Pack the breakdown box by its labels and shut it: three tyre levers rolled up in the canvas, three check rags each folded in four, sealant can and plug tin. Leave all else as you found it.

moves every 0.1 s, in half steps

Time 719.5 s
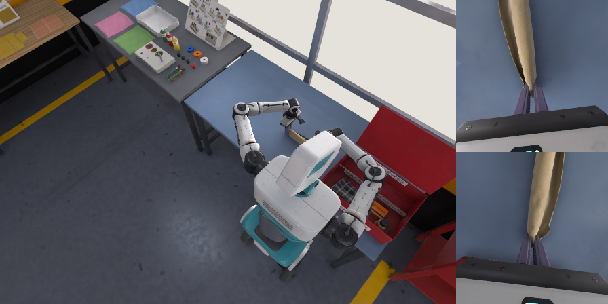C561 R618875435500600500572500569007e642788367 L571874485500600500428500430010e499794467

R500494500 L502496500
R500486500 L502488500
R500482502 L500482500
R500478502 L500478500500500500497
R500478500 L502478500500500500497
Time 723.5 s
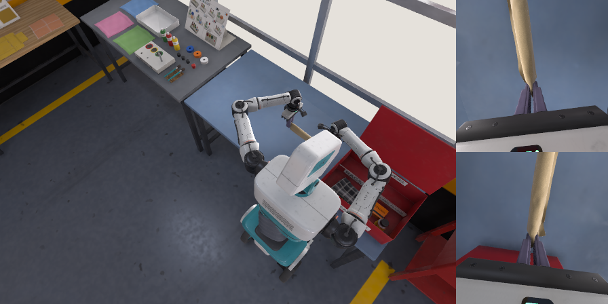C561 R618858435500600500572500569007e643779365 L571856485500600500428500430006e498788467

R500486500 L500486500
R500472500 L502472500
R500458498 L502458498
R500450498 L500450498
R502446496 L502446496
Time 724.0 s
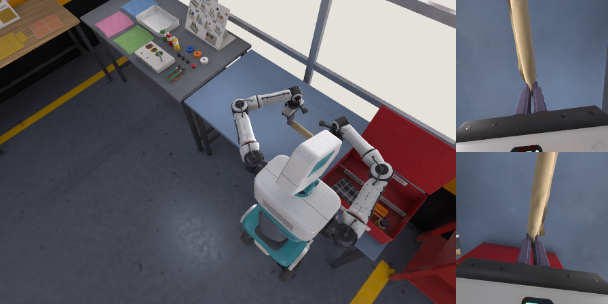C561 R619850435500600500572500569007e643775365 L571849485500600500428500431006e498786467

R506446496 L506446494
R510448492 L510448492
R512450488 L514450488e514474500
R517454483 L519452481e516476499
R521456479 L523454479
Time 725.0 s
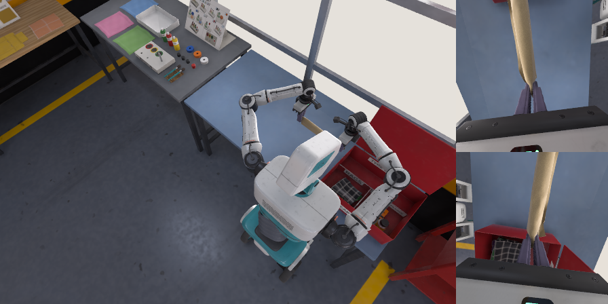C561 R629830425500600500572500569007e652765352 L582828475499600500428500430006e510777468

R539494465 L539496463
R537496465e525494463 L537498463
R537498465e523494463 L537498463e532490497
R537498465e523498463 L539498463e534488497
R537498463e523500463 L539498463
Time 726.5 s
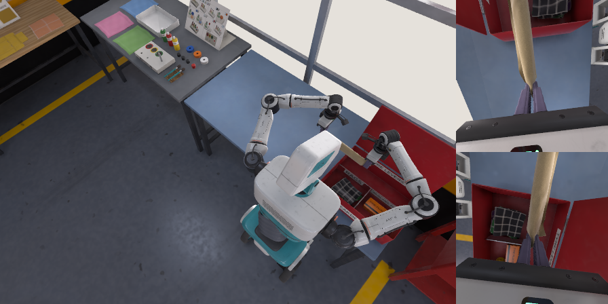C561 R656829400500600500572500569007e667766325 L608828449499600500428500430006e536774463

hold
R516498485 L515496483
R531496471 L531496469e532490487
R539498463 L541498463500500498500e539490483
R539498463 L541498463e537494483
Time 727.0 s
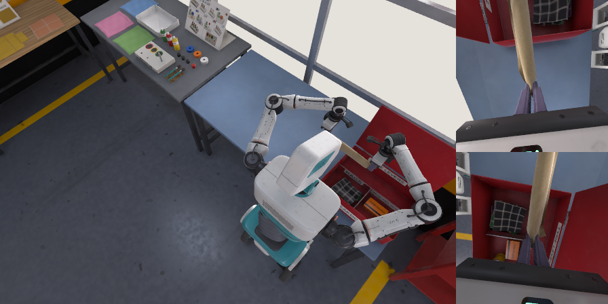C561 R662829394500600500572500569007e669767320 L614828444500600500428500431006e542773461

R537498463 L539498465e541496481
R537496463 L539496465498502498500e543496479
R537498463 L539498463e543496477
R537498465500502502500 L539498465500502498500
R537498465 L539498465
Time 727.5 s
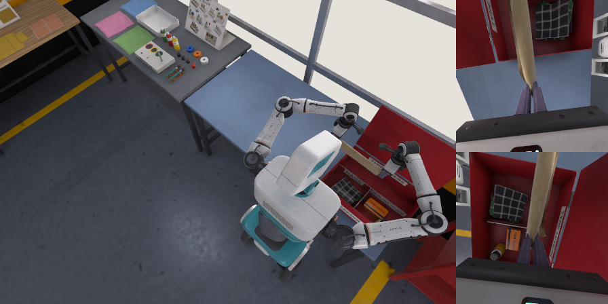C561 R672829384500600500572500569007e671768309 L625828434500600500427500431006e553772455

R537498465 L539498465
R537498463 L539498465
R537498463 L539498465
R535498465500502500500e499498472 L539498465
R535498465 L537496465500502498500
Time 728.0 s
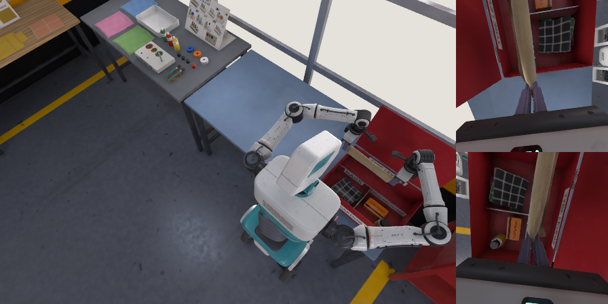C561 R683829374499600500573500568007e671770300 L636828424500600500427500431006e564772446

R537496465 L537496465
R537498463 L539498465
R537504465 L539504467
R535510467 L539510467
R533518469498502500500 L535518469e531504461
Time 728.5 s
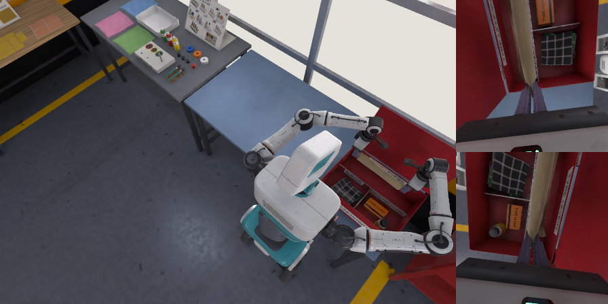C561 R692830365499600501573500568007e671772293 L645829416500600500427500432006e574773435

R529526473 L529526473e529508465
R521536479 L523536481500502498500e521516477
R516542485 L518542487
R508542492 L510542492
R504540498 L504540496
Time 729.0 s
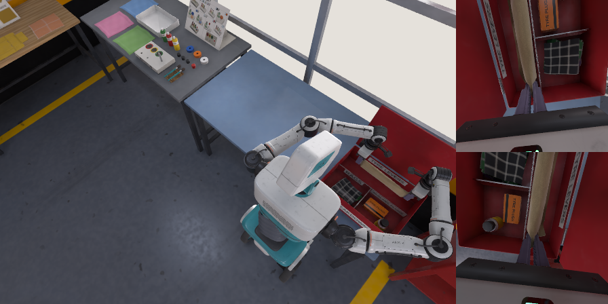C561 R698841359499600500574501568007e672777290 L652840410500600500426500433006e579778429

R500532500 L502532498
R498522500 L500522500
R498510500502500498500 L500510500
hold
hold
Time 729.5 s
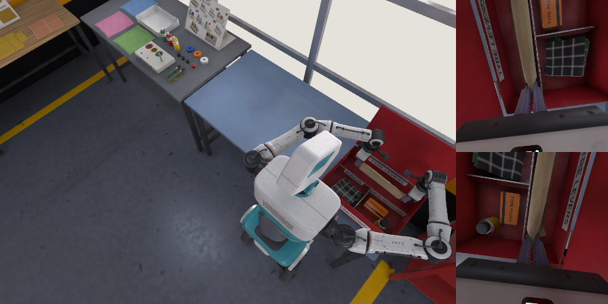C561 R699847359500600500574500568007e672779289 L652845410500600500426500433006e579781429

R500496500
hold
R500496500500500502500
hold
R498498500 L500496498
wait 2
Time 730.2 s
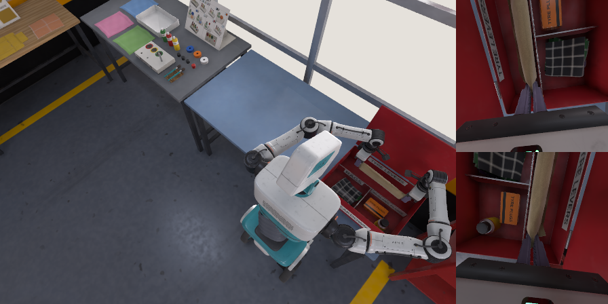C561 R699846359500600500574500567007e672779289 L652845410500600500426500433006e579781429

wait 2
R500504500 L500506500
R500512500 L500514500
R498522500 L498520498
R498526500 L498526498
R500528500 L500528500
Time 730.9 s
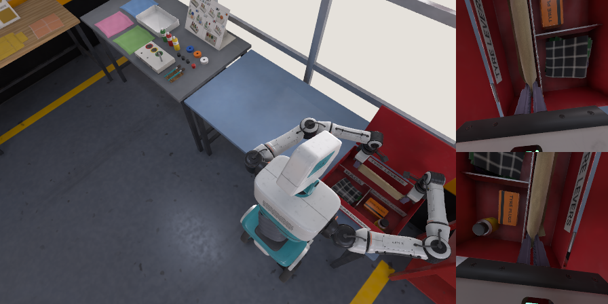C561 R699850359500600500574500567007e672781289 L652849410500600500426500433006e579783430

R500528502 L500528500
R500528502 L500528500
R498526500e500502500 L500528500
R498528500 L500526500e502506500
R500526500 L500526498
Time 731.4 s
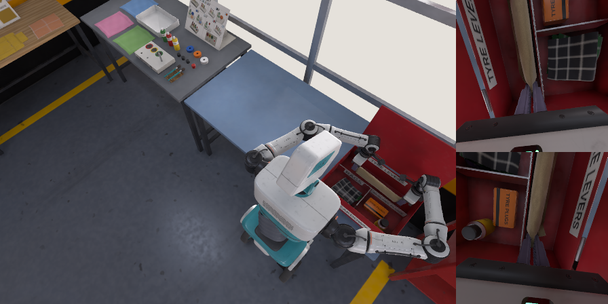C561 R699860359500600500574500567007e672782290 L652858410500600500426500433006e580787430

R500520500 L500520498
R498512500 L500514500
R498504500 L500504500
R498500500
hold
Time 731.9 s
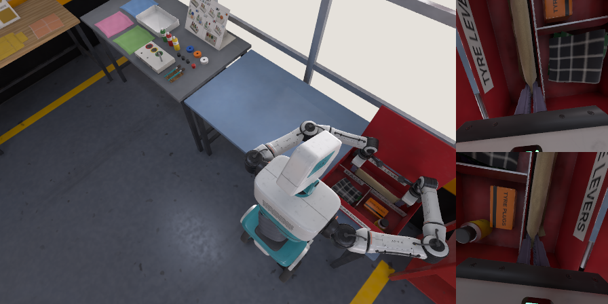C561 R699863359500600500574500567007e672784290 L652862410500600500426500433006e580789430

hold
hold
hold
R498496502
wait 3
R498500500 L500502500
R498504500 L500506500
R498510500 L500510498
R498512502 L500512498
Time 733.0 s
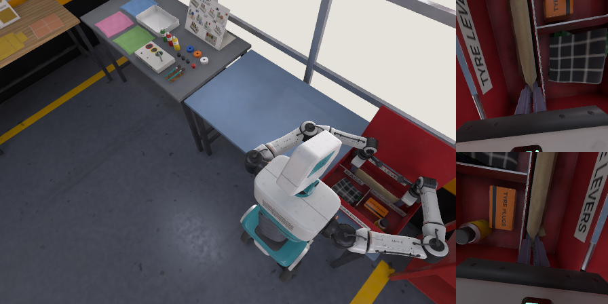C561 R699865359500600500574500567007e673784290 L652864410500600500426500433006e580790430

R500510504502498500500 L502512500
R504508506502498498500 L504510504
R506508508504500498500 L508508506502500496500
R508506510504500496500 L510506508504500496500
R510504510506500494500 L510506508506500494500
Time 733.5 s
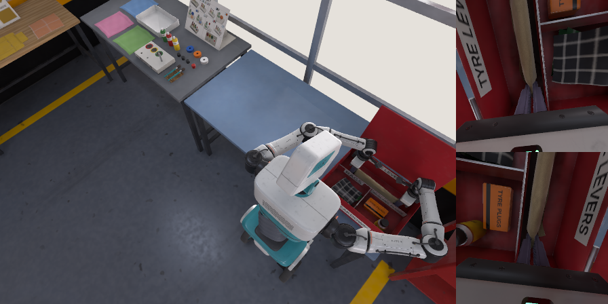C561 R700868361502600502573497568007e673785291 L653867411502600502426502432006e580792429

R508504510508500492500 L512504510508500490500
R506502510510500494500 L510502508506500490500
R504500508508500496500 L506500506504500494500
L504500502502500496500
R500498502 L502498500
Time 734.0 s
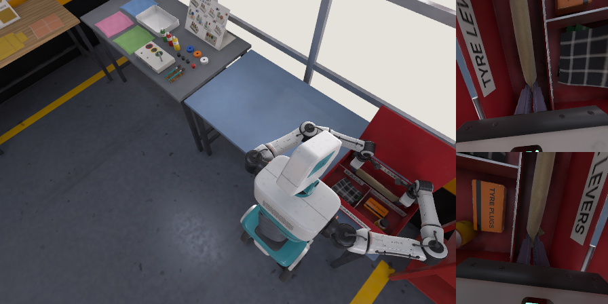C561 R702869363508599507573490567007e672786289 L655868413507599507427510433006e579792431

hold
hold
R502498504502500498500 L504500502502500498500
R504500508504500496500 L506502506504500496500
R506504510508500494500 L508504508506500492500
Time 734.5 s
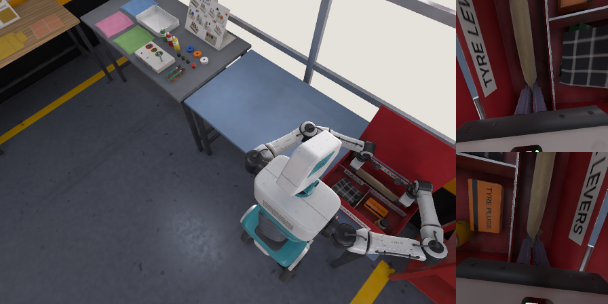C561 R703869364510599509573487567007e672786289 L656869414509599509427513433006e579792431

R510504510510500492500 L510506510508500490500
R510504512510500492500 L512506510508500490500
R510506512508500492500 L512506510508502490500
R508506510508500492500 L510508510508500490500
R506506508508500494500 L510508508506500492500
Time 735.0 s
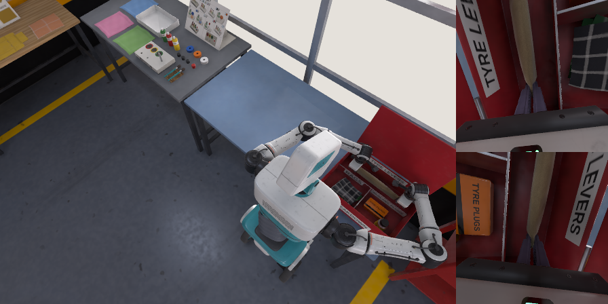C561 R706871367518597516571476566007e672787286 L659871417518597516429524434006e578792432

R504506508506498496500 L508506506506500494500
R504506506504500496500 L504504504
L502504502
hold
hold
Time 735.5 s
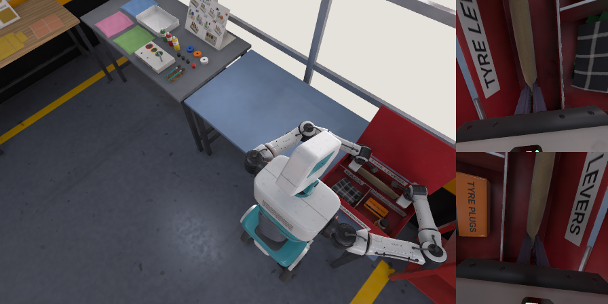C561 R707872367520596518571473565007e672788285 L660872418520596518429527435006e578793432

R500504502500498500527 L502502500500500500528
hold
R500502502 L500500500
R500500500 L500498500
R500498498
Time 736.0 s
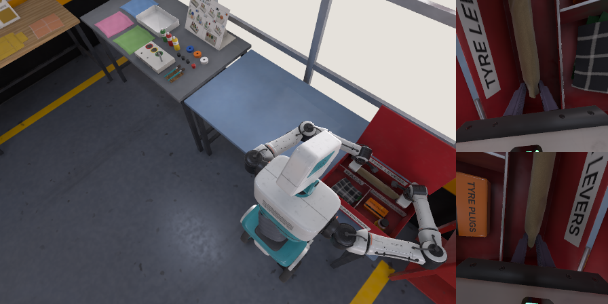C561 R706872368520596519570472566032e672788285 L660872417520596518429527435034e578793432

R500498498 L498496500
R500498498
R500498498
hold
hold
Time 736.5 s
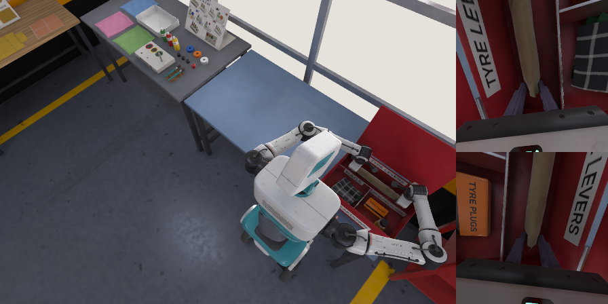C561 R706871367520596519570472566034e672788285 L660871417520596518429527435034e578792432

hold
hold
Le500494500
R502502500e500496502
R502500500 L500500500
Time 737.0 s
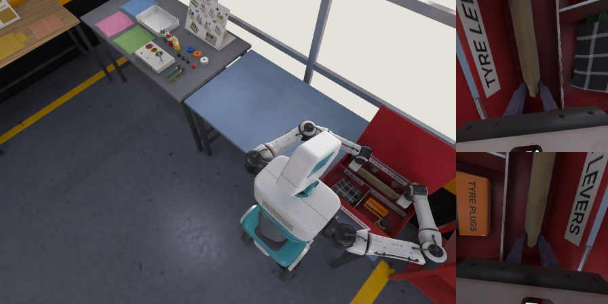C561 R707871367520596519570473566034e672788285 L660871417520596518429527435034e578791432

hold
hold
hold
R498490496 L498490500
R498478494 L494478498
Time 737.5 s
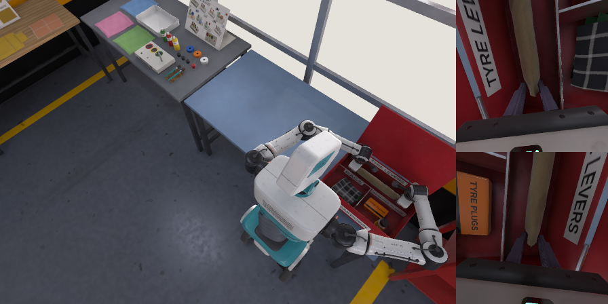C561 R707870367520596519570473566034e671787285 L660870417520596518429527435034e578791433

R496466490 L490466496
R496458490 L488460496
R496456490498500502500 L490456494
R494456490 L490454494498500502500
R492456490498500502500 L490456494498500504500
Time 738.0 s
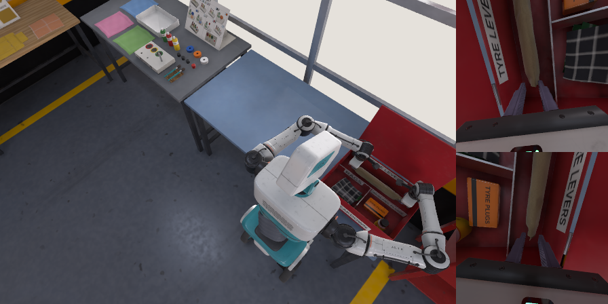C561 R705858364519596518571473566034e670784281 L657858416520596518429526435034e576785435

R492456492496500504500 L492456492496500504500
R492456492 L492456490496500504500
R494456494496500504500 L494456492e500472496
R494460492 L494460494498500504500
R494464494498500502500 L494464494496500504500
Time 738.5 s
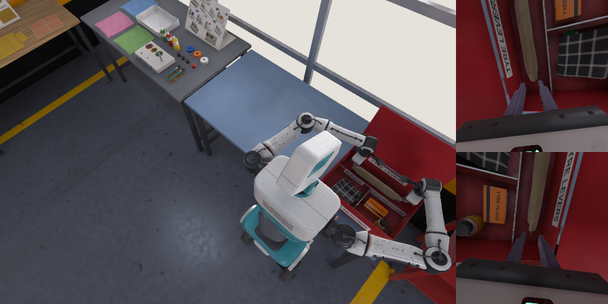C561 R703846362516597515571477566034e670781280 L655847414516598515428522434034e575778435

R494472494498502502500 L494470494
R496478496498500502500 L496478496
R498488498498500502500 L498490498500500502500
hold
hold
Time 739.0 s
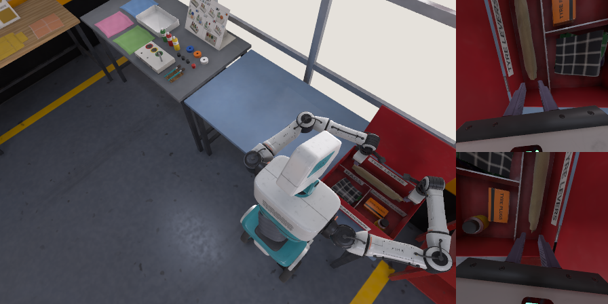C561 R702843361515598514572479566034e669780280 L654843413515598514428521434034e575776435

L500500500
L500498500
R500492500e500484500 L500490500e498488500
R500474500e500468500 L500474500e498472502
R500458502e500456500 L500460500e500458502
R500452500e500454500 L500452500e500452500
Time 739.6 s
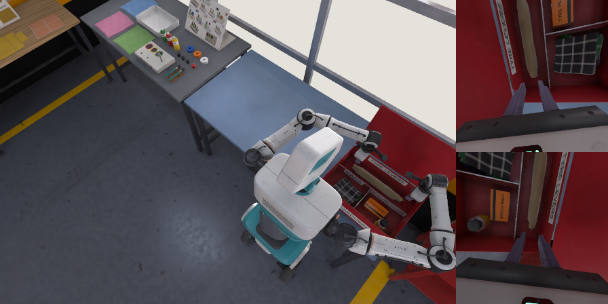C561 R702837361515598514572479566034e669774280 L654837413515598514428521434034e575771435

R500450500e500454500 L500450500e500452500
R500456500e500456500 L500456500e500456500
R500468500e500462500 L500468500e500464502
R500484500e500480500 L500484500e500480500
hold
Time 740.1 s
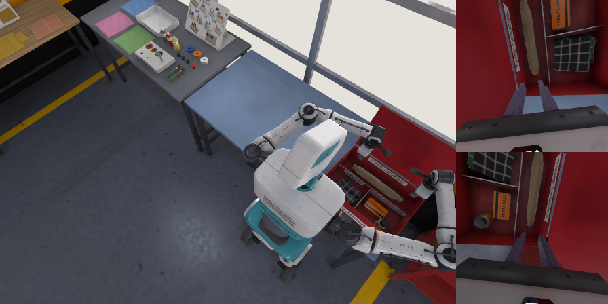C561 R702827361515598514572480566034e670763280 L654827413515598514428521434034e575760435

hold
hold
hold
R496482498502500500492 L480492503498500500500
R492462496504498502500 L458484507496500498500
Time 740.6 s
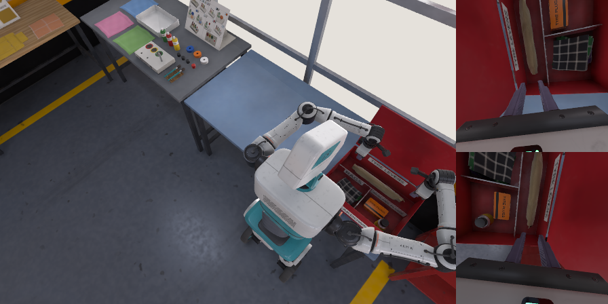C561 R702824361515598515572479566034e669763280 L651826414515598513428520434034e574760436

R486442496506498504500 L438476514496498498500
R482428495508500506500 L425472517494498500500
R482424493510498506500 L419470519494498500500
R482422495510498506500 L417472521494498500500e428482554
R482422497512498508500 L417478525494498500500
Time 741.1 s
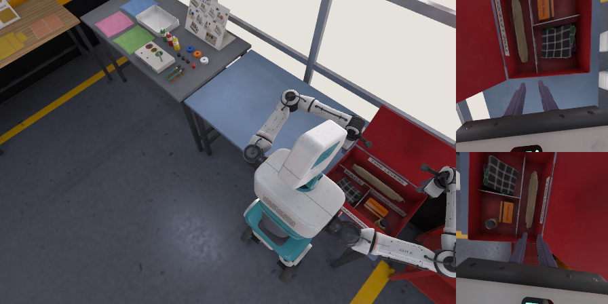C561 R698807360511597523572476565026e667761275 L633819418517598509429519432034e557756452

R480424499516498509500 L417484531494496500500
R480430503520498511500 L417488533494494500500
R480436505524498513500 L419492535496494500500
R480440507526498513500 L419494539496494500500
R480444507527498515500 L417494539496494500500e407504527
